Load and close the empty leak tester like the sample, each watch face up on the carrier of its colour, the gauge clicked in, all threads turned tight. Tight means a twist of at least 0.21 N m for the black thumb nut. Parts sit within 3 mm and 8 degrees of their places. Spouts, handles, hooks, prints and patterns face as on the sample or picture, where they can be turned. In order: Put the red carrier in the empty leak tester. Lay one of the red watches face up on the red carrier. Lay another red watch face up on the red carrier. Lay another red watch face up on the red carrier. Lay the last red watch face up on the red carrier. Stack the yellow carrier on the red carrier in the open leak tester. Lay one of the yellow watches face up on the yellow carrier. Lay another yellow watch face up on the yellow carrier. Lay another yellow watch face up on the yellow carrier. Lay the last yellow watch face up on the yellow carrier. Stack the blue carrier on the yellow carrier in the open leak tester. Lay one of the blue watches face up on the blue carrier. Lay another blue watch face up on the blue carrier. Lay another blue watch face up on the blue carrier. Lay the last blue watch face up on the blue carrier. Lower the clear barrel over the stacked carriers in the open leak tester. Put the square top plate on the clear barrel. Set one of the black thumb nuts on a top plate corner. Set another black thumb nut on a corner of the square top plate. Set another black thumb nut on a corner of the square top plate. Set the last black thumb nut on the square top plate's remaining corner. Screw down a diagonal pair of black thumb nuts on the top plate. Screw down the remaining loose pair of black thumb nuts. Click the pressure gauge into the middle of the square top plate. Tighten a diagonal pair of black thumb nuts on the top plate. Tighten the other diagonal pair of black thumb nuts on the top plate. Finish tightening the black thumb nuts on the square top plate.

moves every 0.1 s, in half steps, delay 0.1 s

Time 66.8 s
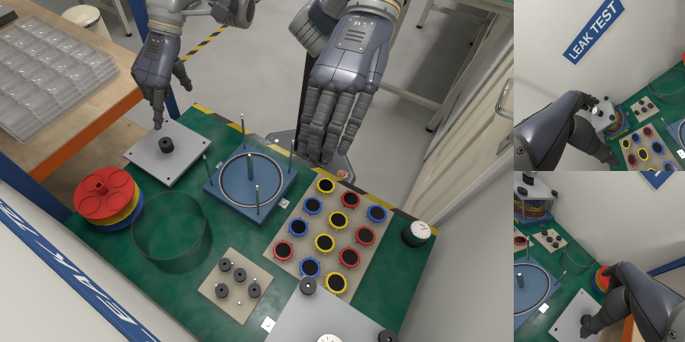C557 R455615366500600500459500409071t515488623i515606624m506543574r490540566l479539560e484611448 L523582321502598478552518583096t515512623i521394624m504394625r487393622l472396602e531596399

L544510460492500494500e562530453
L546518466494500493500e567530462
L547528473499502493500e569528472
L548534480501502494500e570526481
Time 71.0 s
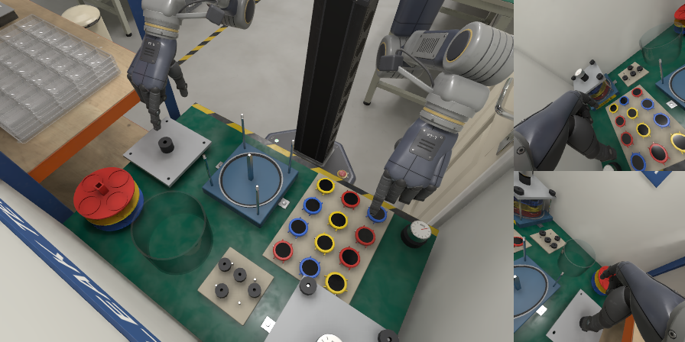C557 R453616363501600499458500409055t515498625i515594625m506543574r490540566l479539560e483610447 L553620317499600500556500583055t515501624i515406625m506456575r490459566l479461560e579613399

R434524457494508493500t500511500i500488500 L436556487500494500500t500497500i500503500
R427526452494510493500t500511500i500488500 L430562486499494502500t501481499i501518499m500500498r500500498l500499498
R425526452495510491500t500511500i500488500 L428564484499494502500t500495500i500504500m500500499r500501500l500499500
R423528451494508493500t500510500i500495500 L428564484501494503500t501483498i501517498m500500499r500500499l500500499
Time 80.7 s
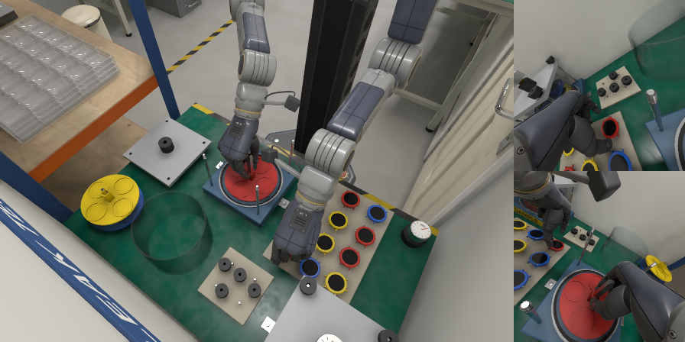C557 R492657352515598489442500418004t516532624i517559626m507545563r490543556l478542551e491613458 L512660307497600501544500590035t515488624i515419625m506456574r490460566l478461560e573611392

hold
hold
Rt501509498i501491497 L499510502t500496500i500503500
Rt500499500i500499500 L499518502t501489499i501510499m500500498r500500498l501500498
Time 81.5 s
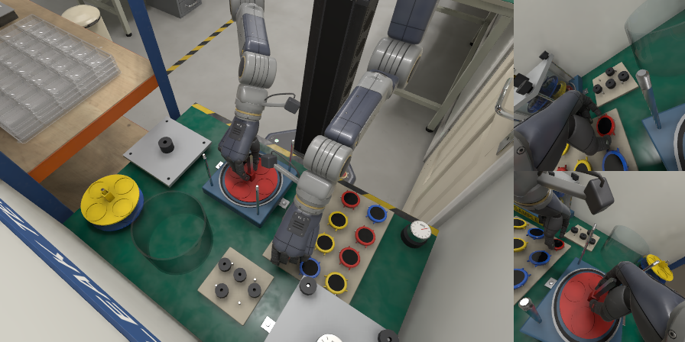C557 R492658352515598489442500418008t516529624i517561626m507545563r490543556l478542551e491613458 L512666307497600502544500590028t515483624i515423625m506456574r490460566l479461560e573612392

Rt500492500i499511499m500500504r500496504l500500503
Rt499495500m500500506r500499505l500499503
Ri499503500m500500506r500499503l501498505 L499498502
Rt499499500m500500505r500501504l501498504
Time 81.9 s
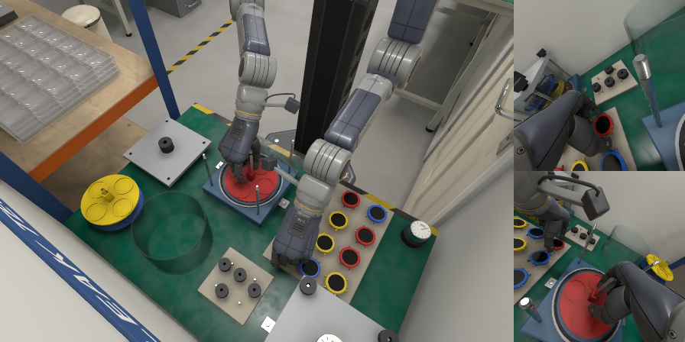C557 R493658352515598489442500418021t516522624i516572625m507545568r490541560l478541554e491613458 L512667307497600501544500590031t515485624i515421625m506456574r490460566l479461560e572612392

Rm500499505l500500503
Rr500501503l500500502
R500498500r500500502
R498500499l501500501
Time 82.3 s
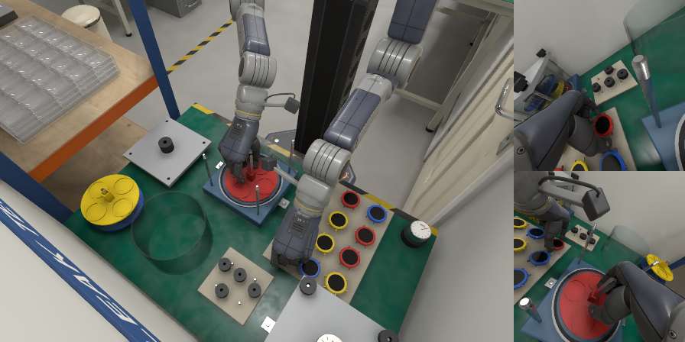C557 R492658352515598489442500418021t515522624i515572626m507544574r490542564l478539558e491613458 L512667307497600501544500590031t515485624i515421625m506456574r490460566l479461560e572611392

Rr500499501l501500501
Rr500499501
R501498503
hold
Rr500500501 Lt500494500i500504500
hold
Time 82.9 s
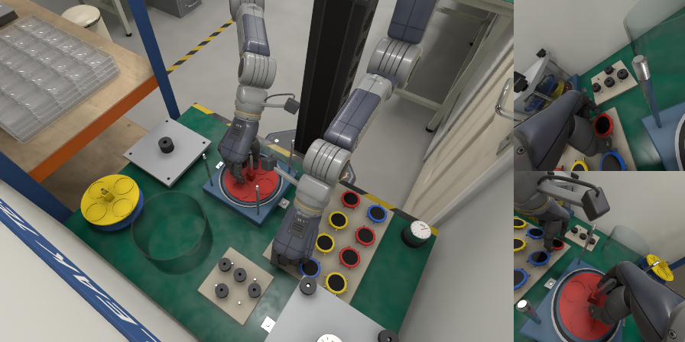C557 R492658352515598489442500418021t515521624i515572626m507544574r490540566l479539559e491613458 L512667307497600501544500590031t515485624i515421625m506456574r490460566l479461560e572611392

Li500505500
Lt500499500i500501500
Lt500495499i500506499m500500499r500500499l500500499
Lt501489498i501511498m500500497r500500497l500500497
Lt501486498i501514498l501500497
Lm500500497r500500497
R499494502 Lt501486498i502514498m500500497r500500497l501499498
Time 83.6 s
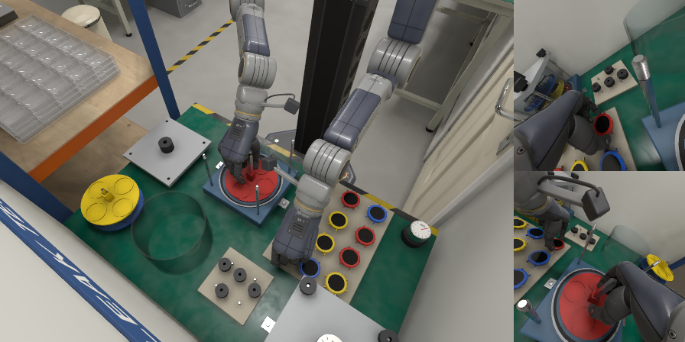C557 R492659352515598489442500418021t515521624i515572626m507544574r490540566l479539559e491613458 L512667307497600501544500590024t515480624i515425625m506456572r490460564l479461557e572611392

R499486502 Lm500500497l501500498
R501478503 Lt501486497m500500497r500500497l500500498
R501472503 Lm500500497l500500498
R501458503 Lm500500497r500499497l500500498
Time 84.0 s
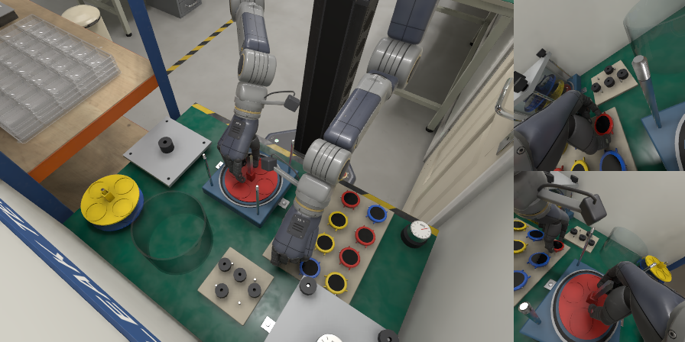C557 R492656352515598489442500418021t515521624i515572626m507544574r490540566l479539559e491613458 L512667307497600501544500590024t515480624i516425625m506456568r490460561l479460555e572611392

R499436502
R499418502 Lm500500497r500499498l500499498
R501408503
R489414504 L501490503
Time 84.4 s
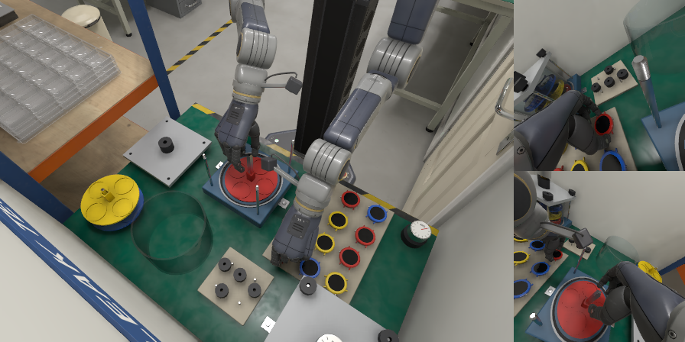C557 R492643352515598489442499418021t515521624i515572626m507544574r490540566l479539559e491613456 L512667307497600501544500590024t515480624i516425625m506456565r490459558l479460552e572611392

R467430510501500503500 L501476503m500499499r499499499l500499499
R441454515 L499454506500498500500
R420482523503498503500 L497430512500492500500
R403500527 L496412520500486500500r500498499
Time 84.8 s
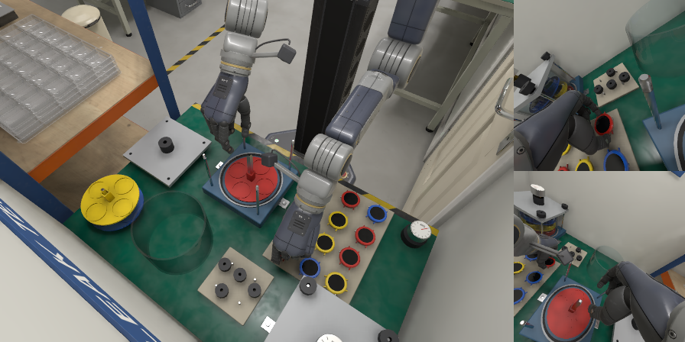C557 R485628353514598489442499419021t515521624i515572626m507544574r490540566l479539559e490612452 L512662307496600501544500590024t515480624i516425625m506455563r490458556l478459551e573612393

R400504528503500503500 L495404526500480500500
R400504528503500503500 L493402530502476501500
R401504526503500503500 L493400530503476499500
R402504524503500503500 L491406540501476498500
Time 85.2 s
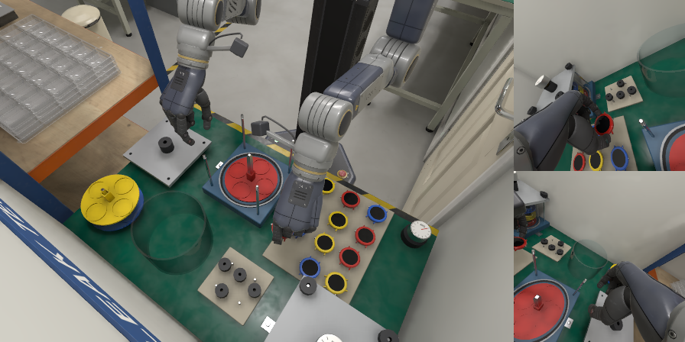C557 R464628359512599492443500418021t515521624i515572626m507544574r490540566l479539559e488612454 L510642312496600501531500595024t515480624i516425625m506455563r490457556l478458551e572612393

R402504524502498505500 L488418556500474500500
R401504526502498505500 L483440573500474500500
R403502527503500503500 L480466590501474498500
R417502525 L478488600501476498500
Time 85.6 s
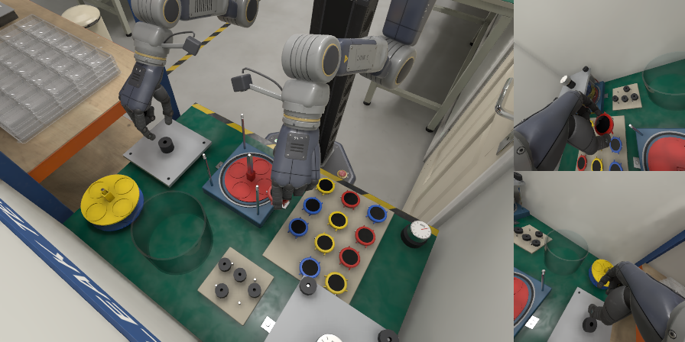C557 R441630364509599494444500417021t515521624i515572626m507544574r490540566l479539559e485611451 L508625323496600500512500599024t515480624i516425625m506455563r490457556l478458551e568611393

R437502518501500503500 L476498603501476498500
R460502511 L478500604503476499500
R480498506 L479500602502476501500
R494498504 L483510589500480500500
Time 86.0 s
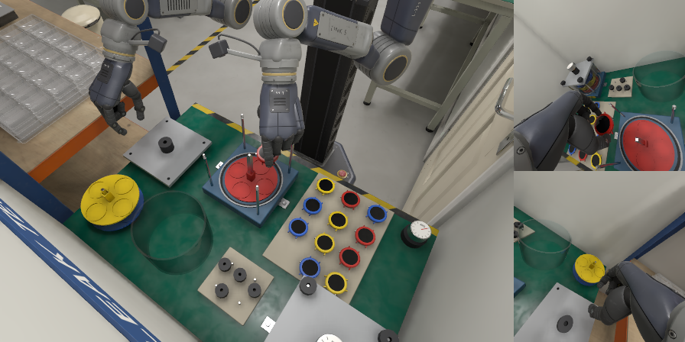C557 R427630368508600495444500417021t515521624i515572626m507544574r490540566l479539559e481610448 L503623345496600500493500600024t515480624i516425625m506455563r490457556l478458551e567612396

R499498502 L485526568501486498500
L490540542501492498500
L496546518
L502538505
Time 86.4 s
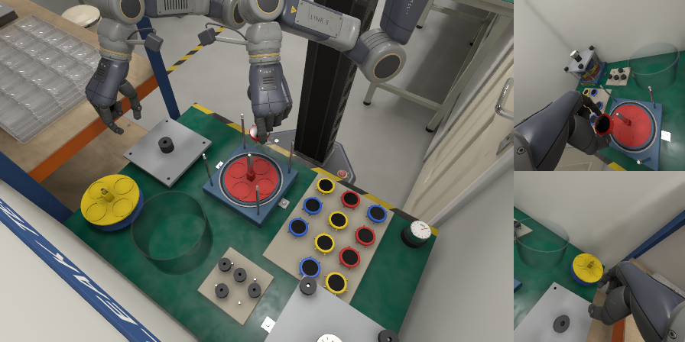C557 R425630368508600495444500417021t515521624i515572626m507544574r490540566l479539559e480610448 L499629360497600499482500598024t515480624i516425625m506455563r490457556l478458551e566612399

L502520501502500501500
L502506501
hold
hold
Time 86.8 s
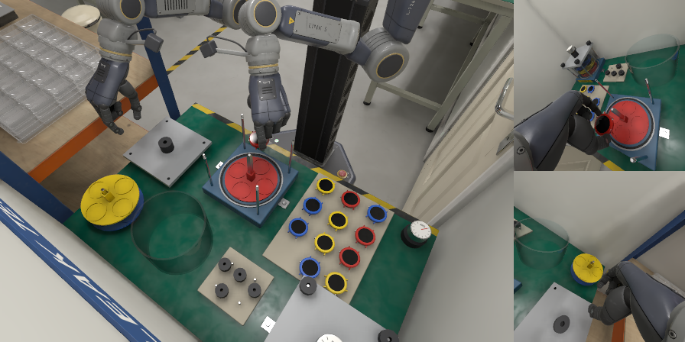C557 R425630368508600495444500417021t515521624i515572626m507544574r490540566l479539559e480610448 L499634360497600500481500598024t515480624i516425625m506455563r490457556l478458551e568612400

hold
hold
hold
R504500502 L504500500
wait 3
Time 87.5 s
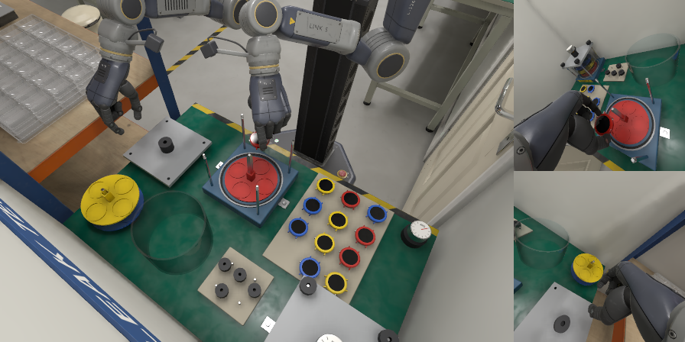C557 R426630368508600495444500417021t515521624i515572626m507544574r490540566l479539559e480610448 L500634360497600500482499598024t515480624i516425625m506455563r490457556l478458551e568612400

R502498501 L501514503t502488498i501512498
L503530503t501490498i500510498
L504546502t501491499i500509499
L502556501
